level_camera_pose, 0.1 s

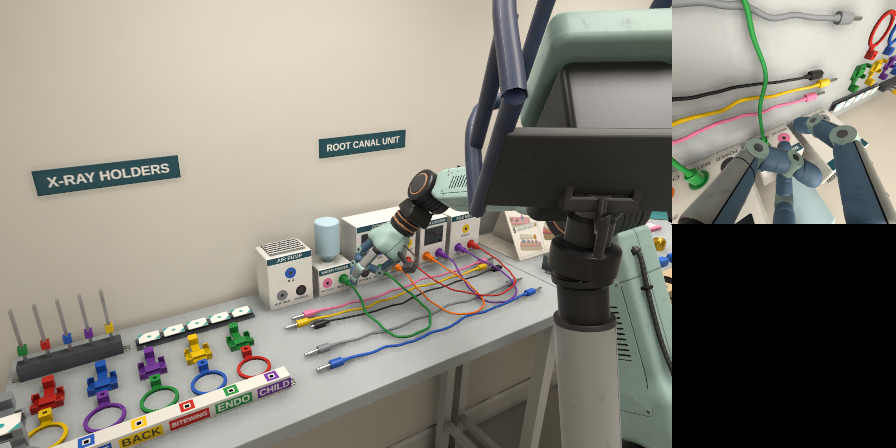R 44 470 889, -59 80 5, -80 -59 6, 31, tips 0 28 103, 18 10 146, -18 11 146. Base. Camera 553, -1 36 93, 100 2 0
R511617472441580505420441506031t500500500i500500500m500500500 B500500500

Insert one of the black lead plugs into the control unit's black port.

R502619465441580492420440489031t500500499
